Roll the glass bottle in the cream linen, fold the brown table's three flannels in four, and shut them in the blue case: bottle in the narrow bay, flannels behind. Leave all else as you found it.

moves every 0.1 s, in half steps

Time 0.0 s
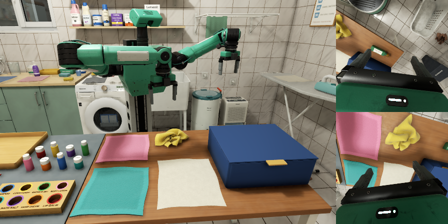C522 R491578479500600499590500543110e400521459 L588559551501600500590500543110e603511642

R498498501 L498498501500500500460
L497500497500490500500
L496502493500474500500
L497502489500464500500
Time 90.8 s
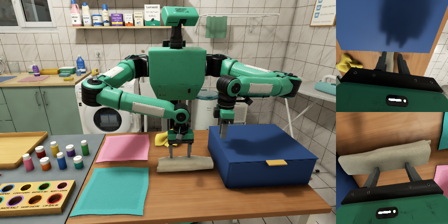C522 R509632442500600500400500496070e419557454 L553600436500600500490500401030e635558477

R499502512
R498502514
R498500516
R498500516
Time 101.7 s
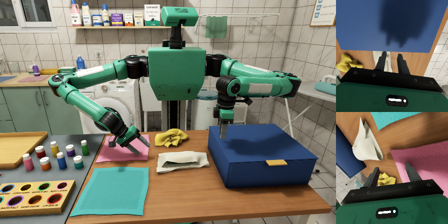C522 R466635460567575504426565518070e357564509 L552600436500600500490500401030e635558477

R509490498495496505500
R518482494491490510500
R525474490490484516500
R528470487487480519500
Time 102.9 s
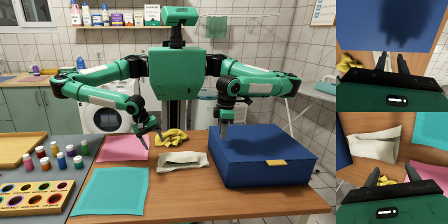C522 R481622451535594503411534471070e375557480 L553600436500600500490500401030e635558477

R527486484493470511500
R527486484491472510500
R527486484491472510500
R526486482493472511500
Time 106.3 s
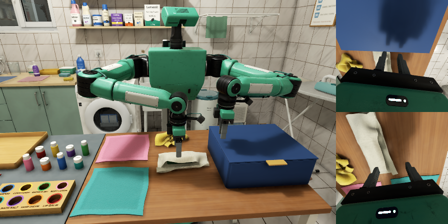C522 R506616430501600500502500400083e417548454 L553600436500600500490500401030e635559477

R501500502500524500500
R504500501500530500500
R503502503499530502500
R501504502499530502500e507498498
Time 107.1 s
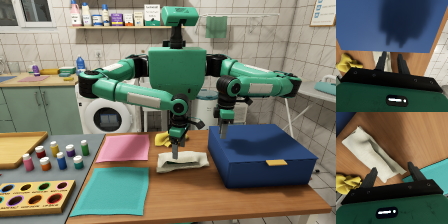C522 R507618430500600500458500409084e418549453 L553600436500600500490500401030e635558477

R503508505500530500500
R501508504500530500500
R501508504500530500500
R503510505499530502500
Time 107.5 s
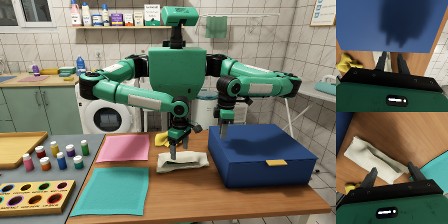C522 R508620431500600500438501422084e419550453 L553600436500600500490500401030e635558477

R503512505499532502500
R501512504500532500500
R501512504498530499500
R501514504498530499500
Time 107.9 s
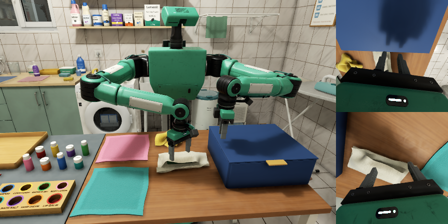C522 R508623431500600500421500439084e420552453 L553600436500600500490500401030e635558477

R502514507500530500500
R500514506500530500500
R500514506500530500500
R500516506500532500500e509508498
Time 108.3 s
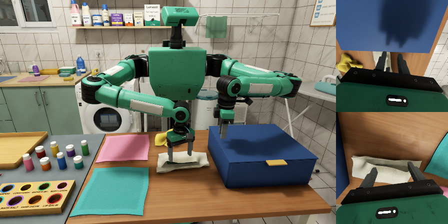C522 R509627432500600500409500459084e420555453 L553600436500600500490500401030e635558477

R502522509500530500500e509508498
R501526511500530500500
R501532513500532500500
R501532513500530500500
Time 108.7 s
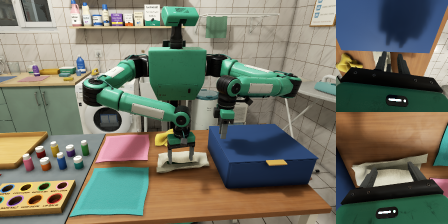C522 R509633434500600500402500483084e421557453 L553600436500600500490500401030e635558477

R501526513500522500500
R500518508500516500500
R499508504
hold
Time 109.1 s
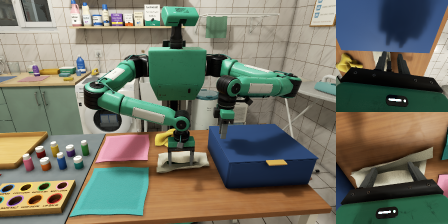C522 R509638436500600500400500495084e421560453 L553600436500600500490500401030e635558477

hold
R498498506
R499498510
R498498514
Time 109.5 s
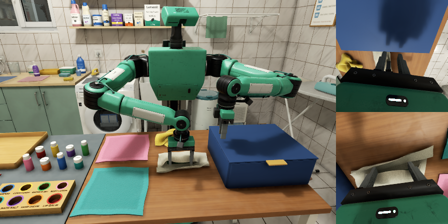C522 R509637437500600500400500495084e421560453 L553600436500600500490500401030e635558477

R497498518
R497500518500502500500
R498500516
R498498516
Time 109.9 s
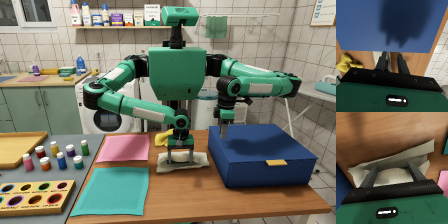C522 R509638440500600500400500496084e420561454 L553600436500600500490500401030e635558477

R497498518
R499498518
R499498518
R498500514498500499500
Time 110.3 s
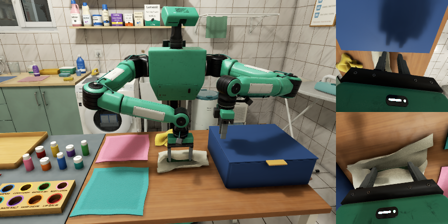C522 R509638444500600500400500496084e420561454 L553600436500600500490500401030e635558477

R497500510
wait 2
R499498502
hold
R499498502500500500526
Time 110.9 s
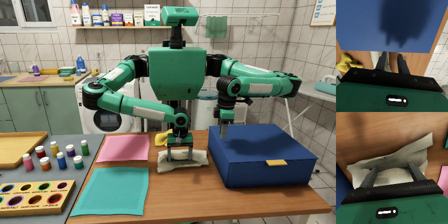C522 R509638444500600500400500496084e419561454 L553600436500600500490500401030e635558477

R502496499500498500500
R504494493500494500500
R506492487500492500500
R509494484502490501500
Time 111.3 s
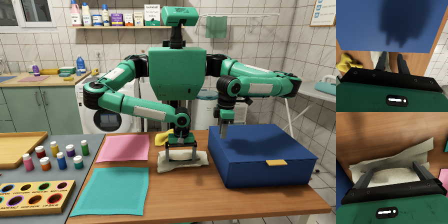C522 R510637442500600500400500491110e421560454 L553600436500600500490500401030e635558477

R509498482500488500500
R509502482501488498500
R510504484501488498500
R510506486500488500500
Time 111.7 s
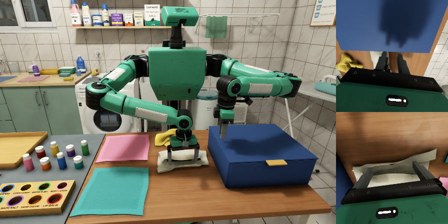C522 R513638438500600501402500482110e423561453 L553600436500600500490500401030e635558477

R507506488498492499500
R505506491498494499500
hold
hold
hold
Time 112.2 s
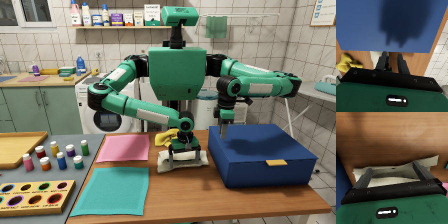C522 R514639436500600500402500478110e425562453 L553600436500600500490500401030e635558477

R500502506500498500500
R499506510
R499506512500496500500
R499506510500496500500
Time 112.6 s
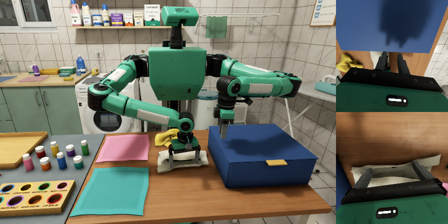C522 R514640438500600500403500476110e425562453 L553600436500600500490500401030e635558477

R499506510500496500500
R499504510500496500500
R498502508
hold
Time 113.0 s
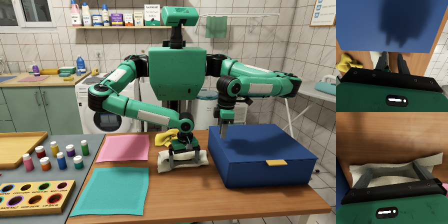C522 R514641439500600500404500474110e425563453 L553600436500600500490500401030e635558477

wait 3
R500500500
R500502500
R499504502
R498504501
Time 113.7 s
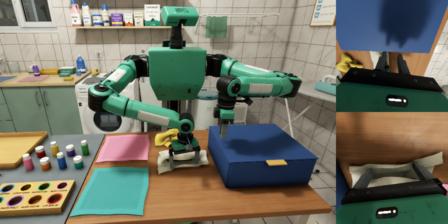C522 R514642439500600501404500474110e426563453 L553600436500600500490500401030e635558477

R498504501
R499506502498500499500
R499506502
R499504502
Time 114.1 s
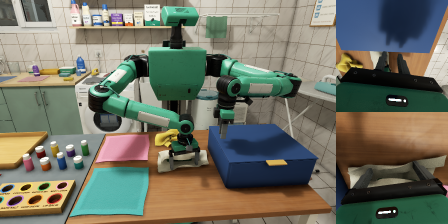C522 R514643439500600500404500474110e426564453 L553600436500600500490500401030e635558477

R499498502
hold
hold
hold
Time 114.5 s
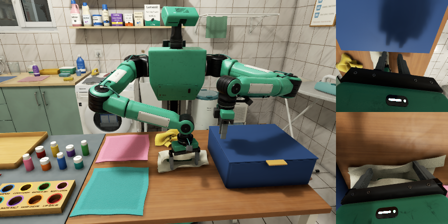C522 R514643439500600500404500474110e426564453 L553600436500600500490500401030e635558477

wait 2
R498500501
R499500498
R500500492500502500500
R499500487500504500500
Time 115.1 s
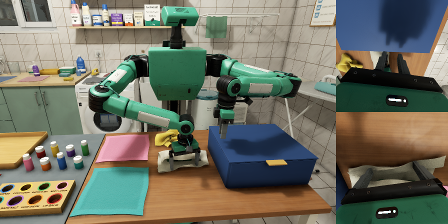C522 R514643437500600500403500475110e426564453 L553600436500600500490500401030e635558477

R500500485500504500500
R498502483500504500500
R498500483500504500500
R500500485499504498500
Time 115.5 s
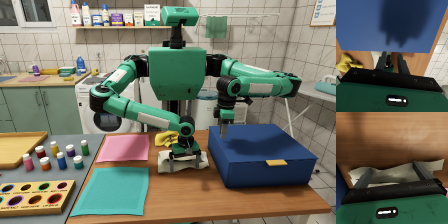C522 R514643434500600500402500478110e427564453 L553600436500600500490500401030e635558477

R500500484499504498500
R498502483500504500500
R500502485500504500500
R500500485498504499500
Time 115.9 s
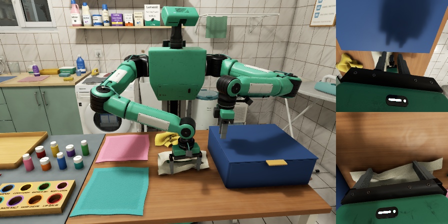C522 R514643430500600500402500481110e428564452 L553600436500600500490500401030e635558477

R500500484499504498500
R500500484501504498500
R500500485500504500500
R500500485498504499500
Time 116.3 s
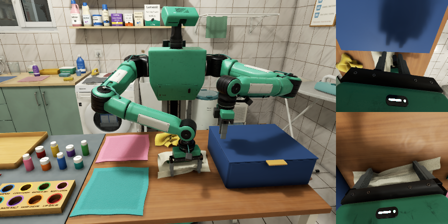C522 R514643426499600500401500485110e429565452 L553600436500600500490500401030e635558477

R500498485
R501500490501502498500
R500500494
hold
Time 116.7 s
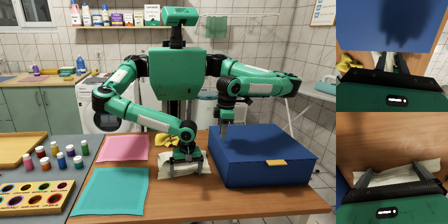C522 R514643424500600500401500486110e429565452 L553600436500600500490500401030e635558477

hold
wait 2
R499500498498502499500
R500500492
R499500487501502498500
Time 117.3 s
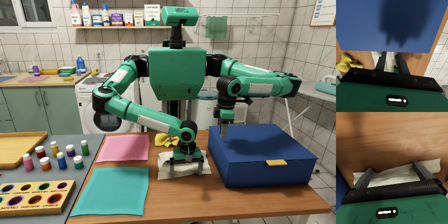C522 R515643423500600500401500487110e430565452 L553600436500600500490500401030e635558477

R500500485501504498500
R500500485500504500500
R500500485498504499500
R500500485499504498500
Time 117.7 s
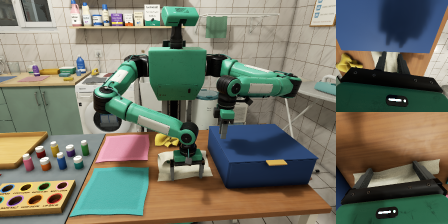C522 R515643419500600500400500491110e431565452 L553600436500600500490500401030e635558477

R500500485501504498500
R500500485500504500500
R500500484
R499500487499502498500
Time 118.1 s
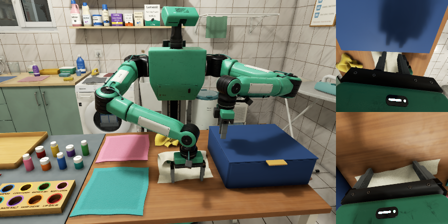C522 R515643415500600500400500493110e433565452 L553600436500600500490500401030e635558477

R498500493
R499500498
hold
R500500500500500500500
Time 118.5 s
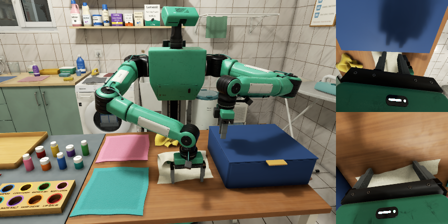C522 R515643415500600500400500494110e433565452 L553600436500600500490500401030e635558477

hold
hold
R498476501499494498500
R498454501499486498500
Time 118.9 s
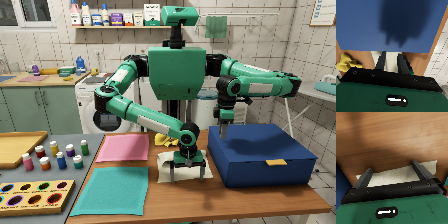C522 R515640414500600499400500491110e433564452 L553600436500600500490500401030e635558477

R498450501501478498500
R497458503500472500500
R495464505500470500500
R492468506501470498500
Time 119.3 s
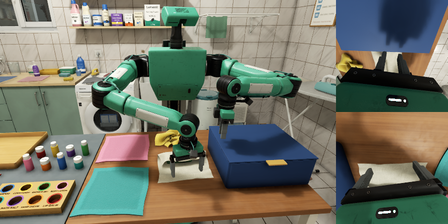C522 R514632415501600500404501470110e430559451 L553600436500600500490500401030e635558477

R490470506500468500500
R488472505500468500500
R488474507500470500500
R487478509500470500500
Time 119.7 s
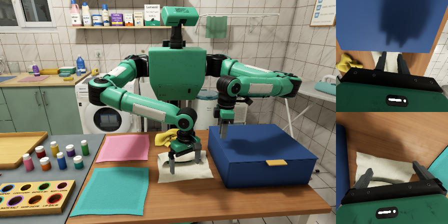C522 R512626416501600500414500448110e427556451 L553600436500600500490500401030e635558477

R487480509500468500500
R485482508500468500500
R485482508500470500500
R487484509501470498500
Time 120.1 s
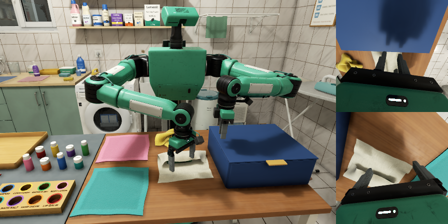C522 R509622417501600500429500429110e424554452 L553600436500600500490500401030e635558477

R490486508501470498500
R490486508500468500500
R492484508500468500500
R492486508500470500500
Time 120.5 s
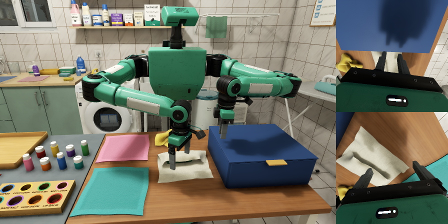C522 R507619419501600501449501414110e421552453 L553600436500600500490500401030e635558477

R492486508500470500500
R494488509500470500500
R494488509500468500500
R494488509500468500500
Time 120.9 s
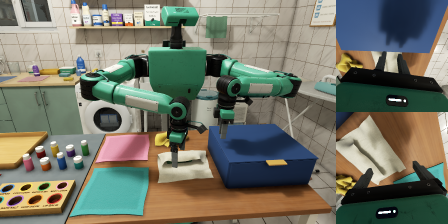C522 R506617420501600501471501404110e420551453 L553600436500600500490500401030e635558477

R494488509500470500500
R494490509500470500500
R495492509500470500500
R496492507500470500500
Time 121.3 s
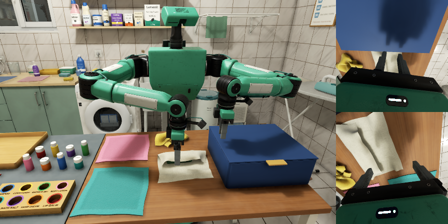C522 R505615422500600501494501400110e418550453 L553600436500600500490500401030e635558477

R497494505501476498500
R497496505501484498500e498492499
R498498506500492500500
R499496504
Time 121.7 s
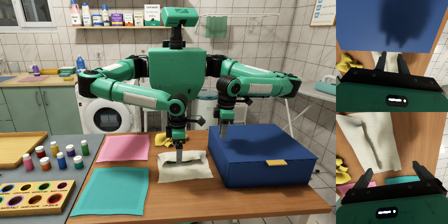C522 R505615422501600501505501400110e418548454 L553600436500600500490500401030e635559477

hold
hold
R492500500499500498493 L486500492499498498496
R484504498499500496500 L472504480500496494500
R476508496500500492493 L462510473500494492500
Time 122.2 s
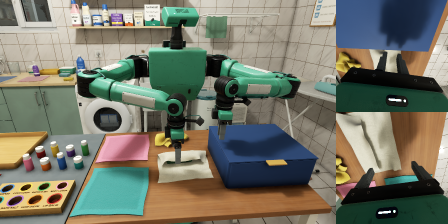C522 R503615422502600501505501400103e416549454 L550600433502600500491500400026e632559474

R472512495499500489493 L456516472501492490500
R472516495498502491493 L457522476499492489500
R476518496500502492493 L462524481498492491500
R476524498500500492493 L464534486498492491500
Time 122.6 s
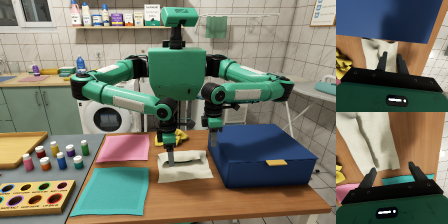C522 R497619420509600500504500400089e408552457 L541605427509600501498501400026e620560467

R474530497500500492493 L463540490498494491500
R476536498500500492493 L467546493498494491500
R480538497500500492493 L472552495498494491500
R488536497500500494493 L480556497500496494500
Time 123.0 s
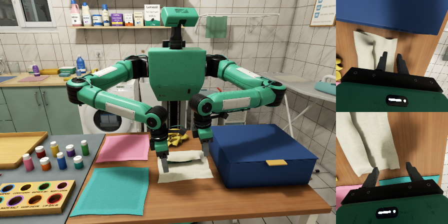C522 R492627419515599501504500400075e402558460 L533616425516599501503500400026e610564463

R494534498499500496493 L486554498499498496500
R500532500499500498493 L492554500
R499532502500500500493 L494554498
R499528502500500500493 L494556500
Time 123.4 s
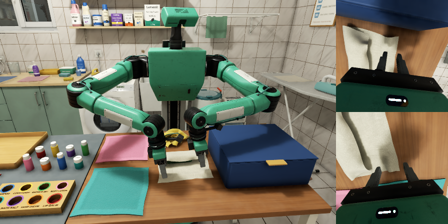C522 R491634419517598500504500400061e401562461 L531626424518598501504500400026e606570463

R499528502500500500493 L496558501
R500522500500500500493 L498544501
R502514501500500500493 L501530502e493512502
R501506502500500500493 L501514502e496502501
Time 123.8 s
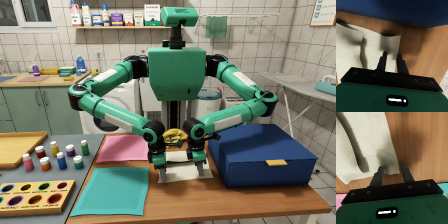C522 R491640418518598501504500400047e402565461 L530638424518598501504500400026e604575463

R501500504498500499493
R499498502498500499493
R499498502500500500493
R501498502500500500493
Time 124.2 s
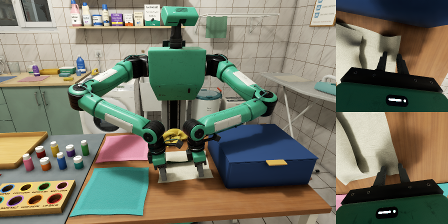C522 R491640419518598500504500400033e402565462 L530639424518598501504500400026e604574463

R501498502500500500493
R501498502 L501498502
R503498503 L504498501
hold
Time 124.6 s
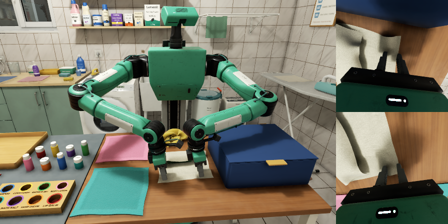C522 R491640419518598500504500400026e402565461 L530639424518598501504500400026e605574464

hold
hold
R500502500 L499502504
R500508500 L499510504
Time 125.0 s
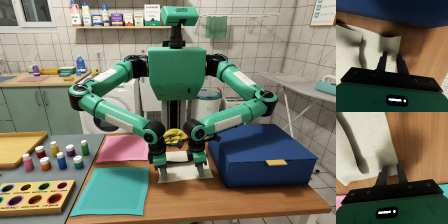C522 R491641418518598500504500400026e402565461 L530640424518598501504500400026e605575464

R499514502 L501514502
R499516502 L501514502
R501512502 L501512502
R501508502 L501512502
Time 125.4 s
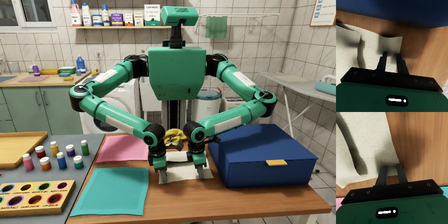C522 R491643419518598500504499400026e403566462 L530642424518598500504499400026e604576464

L501510502
L501508502
R499506502 L501506502
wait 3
R499504502500500500493 L501504502502498501493
